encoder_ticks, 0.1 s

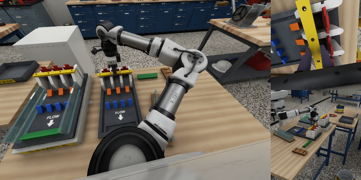R joints 52 105 -77 107 -71 97 -32, 697 31 138, 0 0 -100, 100 0 0, 23. Torso joints 523. Base. Head -10 52. Camera 244 -14 508, 61 -11 -78, -18 -98 0
2643,3245,1168,3266,1236,3153,1683,23,523,0,0,2048,1929,2634

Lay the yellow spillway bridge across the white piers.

2644,3240,1162,3272,1229,3147,1685,0,523,0,0,2048,1930,2634
